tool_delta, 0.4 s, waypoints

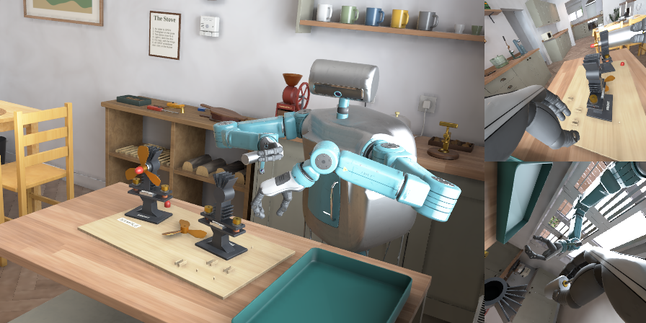R 71 423 1453, -65 0 -76, 73 -26 -63, 24, tips 15 28 124, 21 67 125, 4 67 125. L 113 514 1268, -3 94 34, 99 0 10, 32, tips 15 -23 125, 21 -70 126, 4 -70 125. Base. Camera 707, 2 29 96, 100 -7 0

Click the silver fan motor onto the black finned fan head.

R500500500500500500485t502523492i499484495m501491497 L500500500500500500512t554449472i506433478m500436493 B500500500
